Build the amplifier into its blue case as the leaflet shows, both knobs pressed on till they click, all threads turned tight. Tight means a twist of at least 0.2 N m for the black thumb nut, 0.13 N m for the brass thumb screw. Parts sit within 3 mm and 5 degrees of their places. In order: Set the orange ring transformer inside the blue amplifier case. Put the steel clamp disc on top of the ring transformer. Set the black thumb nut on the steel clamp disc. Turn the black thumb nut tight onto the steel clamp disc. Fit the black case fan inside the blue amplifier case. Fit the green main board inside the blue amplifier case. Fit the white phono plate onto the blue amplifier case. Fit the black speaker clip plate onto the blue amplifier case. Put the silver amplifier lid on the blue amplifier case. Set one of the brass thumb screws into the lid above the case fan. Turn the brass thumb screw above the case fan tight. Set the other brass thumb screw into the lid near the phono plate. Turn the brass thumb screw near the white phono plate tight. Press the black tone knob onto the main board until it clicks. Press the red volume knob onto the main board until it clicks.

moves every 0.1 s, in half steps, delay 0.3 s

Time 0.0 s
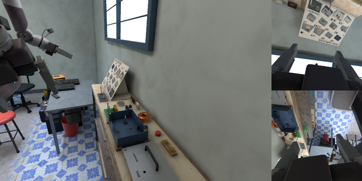C522 R440539324498590543418523448094e396434306 L395536472569550552438504578094e353442417

hold
B504500501
B514498503
L502500501 B528497505
B542496507
B552495509
B559494511
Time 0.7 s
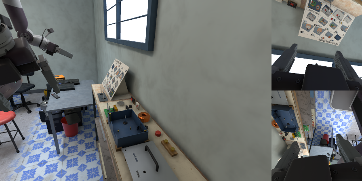C522 R442538325499590543418524448094e398434307 L396535473569550552438504578094e355442418

B562494511
B560494511
B555494510
B547495509
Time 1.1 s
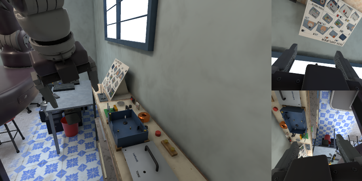C522 R467539333497590543419523445094e420434312 L416536480567551554436504576094e373442423

B535497506
R492496497 B522498504
hold
hold
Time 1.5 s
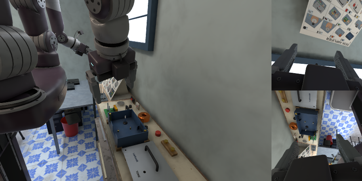C522 R489539341495590543421523443094e443434320 L435536486566551556433504575094e394442428

hold
hold
hold
hold
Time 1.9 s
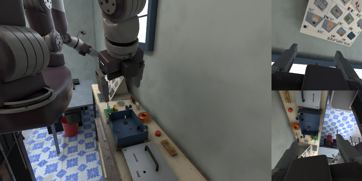C522 R491539342496590543421523443094e448434322 L436536487565550557433504574094e399442430

hold
hold
hold
R504502527492472493500 L502492507487482483500
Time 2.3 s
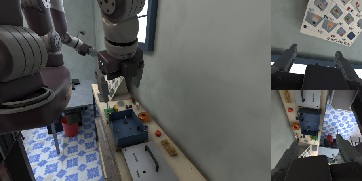C522 R492539342495590543421523443094e449434322 L437536488565550556433504574094e399442430

R515506556484442486500 L509484516473466467500
R523510580479426480500 L516482520466458459500
R529510593479420476500 L520482522463456453500
R534508605480418472500 L518478521463454449500
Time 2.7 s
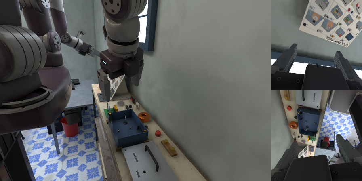C522 R492539346493592538430523432094e450434322 L437535488564549559428514568094e399442430

R535508614481420468500 L517474519464454445500
R535506618486424466500 L516472516463454441500
R536506622492430463500 L516474514462454438500
R535504624493436464500 L519474513463456436500
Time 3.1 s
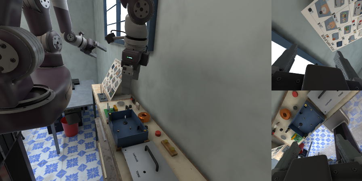C522 R499542366493598519483517403094e456436332 L441531493560545567423554533094e402441429

R532504627495442465500 L519472511463456434500
R529502624499448466500 L518476508462456432500
R525502619503454467500 L518482504460458433500
R517502611508466475500 L514504496448456442500
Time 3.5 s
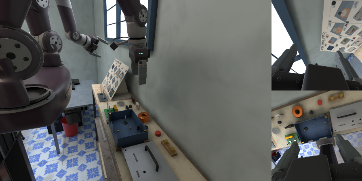C522 R506543392511599511535507407094e461440346 L445526497554538575451587490094e404439428

R509500596514478484500 L513526486436458453500
R505498559511488491500 L521538471430464463500
L529538459430470470500
R500498500 L530534451433472475500
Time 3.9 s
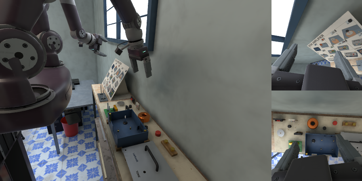C522 R510545417526595518561499421094e462446359 L448525497546543578502587451094e407438425

L526530448434470482500
L523528446437466487500
L520524443439466492500
L514520446444464496500
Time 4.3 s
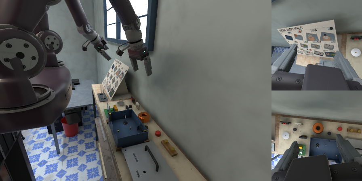C522 R510544422527594523564500423094e463448362 L454533490541569560533550420094e407436422

L509512448449462501500
L505510449455462508500
L501506454463466508500
L500502468477480505500
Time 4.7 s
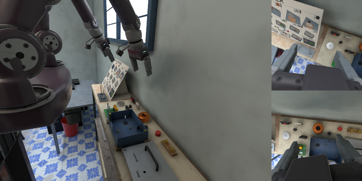C522 R510545422527593523564500423094e463448362 L458538479532587536557513419094e409435422

hold
hold
hold
hold
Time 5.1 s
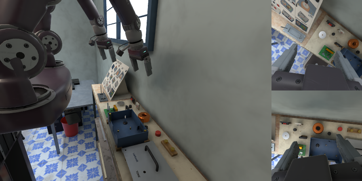C522 R510545422527593523564500423094e463448362 L459539471522595522573499431094e412434423

hold
R499498496
R498496495 L497496497
hold
hold
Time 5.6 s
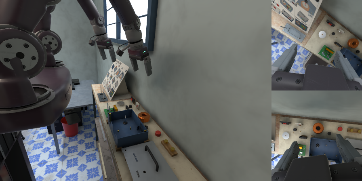C522 R510545422527593523564500423094e463448362 L459540471522595521572499431094e412434424

hold
hold
R499502497 L499502496
R499510497e500510500 L499508496e499514497
R499520496e500522500 L497520497e499526497
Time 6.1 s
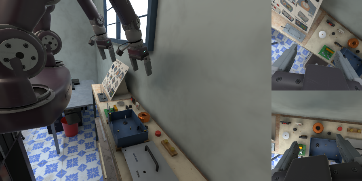C522 R510544422527593523564500423094e462448362 L458539471522595521572499431094e412434423

R498532495e500534500 L497532497e499536497
R499540497e500540500 L499540497e501542503
R499550497e501548503 L499550497e504546506
R499552497e503548503 L499552497e506548506
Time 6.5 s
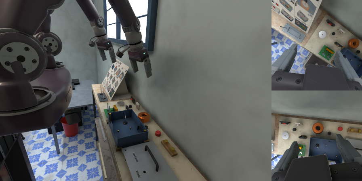C522 R510547422527594523564500423094e463450362 L458542471522595521572499431094e412437423

R499546497e501546503 L499546497e503546503
R499540497e500544500 L499540497e500544500
R497540497e500544500 L497540497e498544499
R499540497e500544500 L497542497e500544500
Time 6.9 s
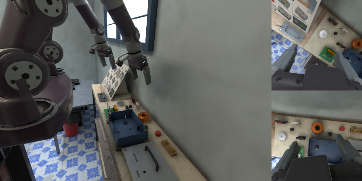C522 R510557422527593523564500423094e463460363 L458552471522595521572499431094e412446424

R499542497e500544500 L499542497e500544500
R499542497e500544500 L499542497e500546500
R499542497e500544500 L499540497e498544499
R499540497e500544500 L499540497e500544500
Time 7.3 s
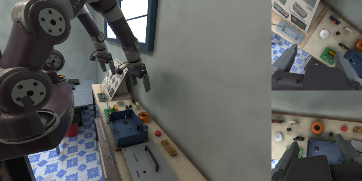C522 R510567422527593523564500423094e463469363 L458562471522595521572499431094e412455424

R499542497e500544500 L499542497e500544500
R499542497e500544500 L499542497e500546500
R499544497e500546500 L499542497e500544500
R499542497e500546500 L499542497e500544500
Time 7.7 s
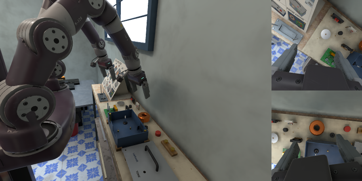C522 R510576422527593523564500423094e463478363 L458571471522595521572499431094e412465424

R499540497e498544499 L499540497e499544497
R499532497e497540497 L497532497e494544494
R497522497e497532497 L497522497e494534494
R497510497e499518497 L499510497e497518497
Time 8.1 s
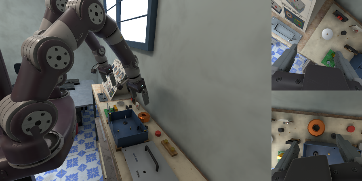C522 R510584422527593523564500423094e463488363 L458579471522595521572499431094e412474424

hold
hold
R507512505
R513526511
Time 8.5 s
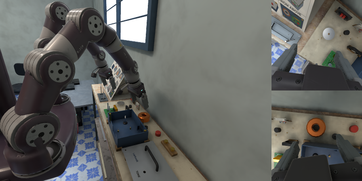C522 R510591422527593523564500423094e462494362 L458586471522595521572499431094e411481423

R519552517
R521572520498498499500
R518574515
R510558508
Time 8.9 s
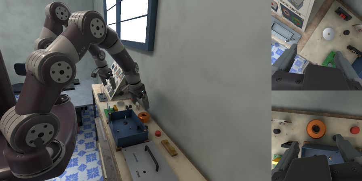C522 R511592422527593523564500423094e464496364 L458586471522595521572499431094e411481423

R504532501
hold
R499500497
hold
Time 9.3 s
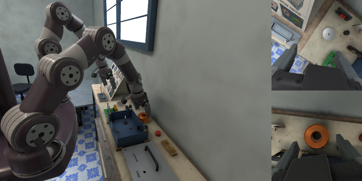C522 R515608426527594522564499423094e470506371 L458586471522595521572499431094e411481423

R501502498
R504514501502500501500
R507530505
R508536507
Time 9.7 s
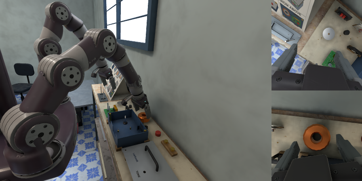C522 R515609426527594522564500423094e470507372 L458586471522595521572499431094e411481423

R508530507500502500493
R506518502
R503508499503500499500
hold
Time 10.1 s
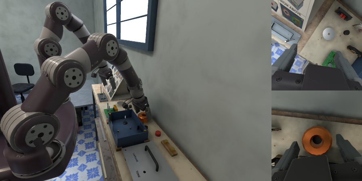C522 R517615428527594523564500423094e472511374 L458586471522595521572499431094e411481423

R499498497
R499498497500500500500
R499498497500500500478
hold
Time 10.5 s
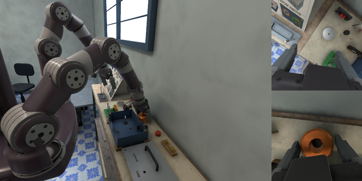C522 R518618428527593523564501423087e473513375 L458586471522595521572499431094e411481423

hold
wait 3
R498482499
R497462497
R491430495500494500500
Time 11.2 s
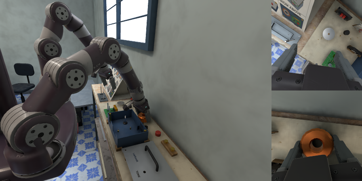C522 R518618428527594523564501423075e473513375 L458586471522595521572499431094e411481423

R477406488500484500500
R451402477500468500500 L498496495500500500500
R428420464499450502500
R408454453499434502500 L499498497
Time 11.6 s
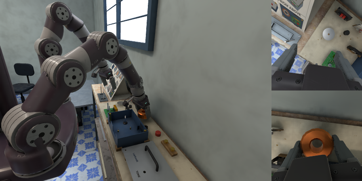C522 R517609428526594523566500425075e472509373 L459586471522595521572499431094e411481423

R401482451500428500500
R414510455503438499500
R435526467502454501500
R467520480500474500500
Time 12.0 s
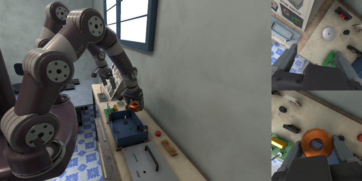C522 R501596420515594531589501455075e463495361 L458586471522595521572499431094e411481423

R488504492
hold
L497498497
hold
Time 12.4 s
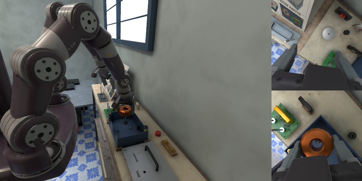C522 R490600415506594534598500482075e460493357 L458586471522595521572499431094e412481423

hold
R499516497504500499500
R499536497
R499550496503500499500
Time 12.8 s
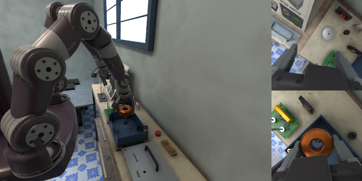C522 R490600415506594534598500482075e460493357 L458586471522595521572499431094e411481423

R499550496
R499542496
R499528496
R499518497503500499500
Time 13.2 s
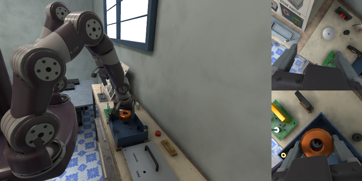C522 R490609414507593536598500482075e462497359 L458586471522595521572499431094e411481423

R499510497
R499502497
hold
hold
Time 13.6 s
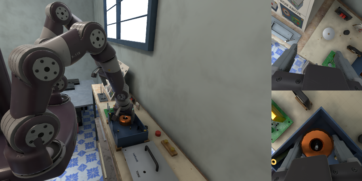C522 R490615414507593536598500482076e463503361 L458586471522595521572499431094e411481423

R499496497
hold
hold
hold
R499494497
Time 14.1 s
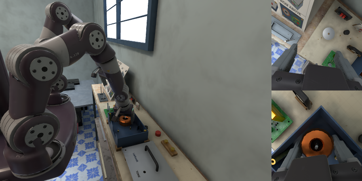C522 R490616414507593537598500482075e463503361 L458586471522595521572499431094e411481423

hold
hold
hold
R499494497502500501510
R499498497500500500507
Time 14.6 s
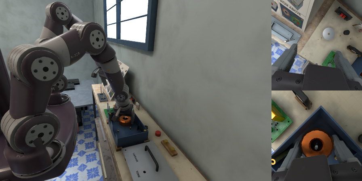C522 R490616414507593536598500482075e463503361 L458586471522595521572499431094e411481423

R497500497500500500500 L499498497500500500495
R497478497 L507502498497502503500
R499440497498500499500 L522506499494504506486
R501424492 L538528500492508512500
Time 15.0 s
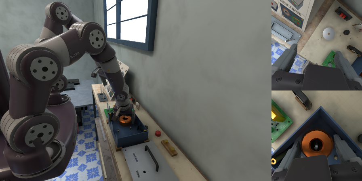C522 R490615414507593536598500482082e463503361 L458586471522595521572499431094e411481423

R503432484496504499497 L554556504488512515495
R514446458495516496500 L561580502483514518500
R526458424492528493494 L561592502480512521500
R534464395492540493500 L551586501482510521500
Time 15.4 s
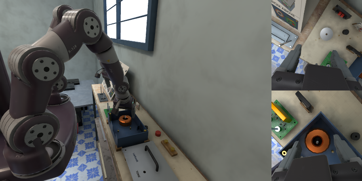C522 R490605414507593536598499482082e461496358 L463589471517597517570500428075e417483427

R538468378493546496494 L535572497486508516500
R538472371495550496500 L516546497492504510500
R536474371496554499494 L505520498
R536474371499556502500
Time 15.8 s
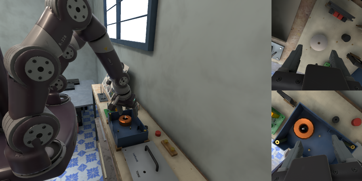C522 R496595398519594530592494461067e457487348 L476609472501600501563500422070e437496441

R539478369501558503500
R539480369503560503500
R539482369502562505500
R537484369502562505500
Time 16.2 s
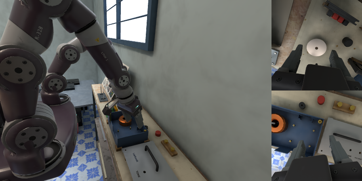C522 R504589372528594521571495430061e451482335 L477613472498600499562500422070e442502445

R536486371501562504500
R530494383499556504500
R524504407499544504500
R515508439497528503500
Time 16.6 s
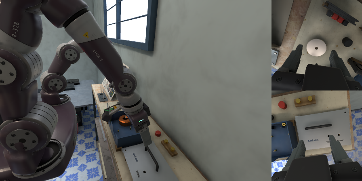C522 R513585346531594511535500406061e448480327 L477613472498600499562500422070e442501445

R505504472497514501500
R499500491
hold
hold
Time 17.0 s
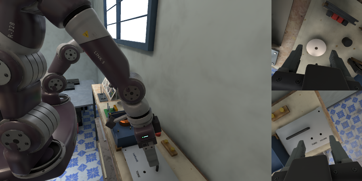C522 R518586330530595503509500400061e451480324 L477613472498600499562500422070e442501445

hold
hold
R497498501
hold
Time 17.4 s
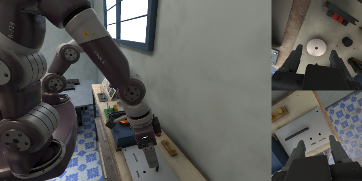C522 R518586329531595502508500400061e451480324 L477613472498600499562500422070e442501445

hold
hold
L500516500
L499532502501500498495
L499528502
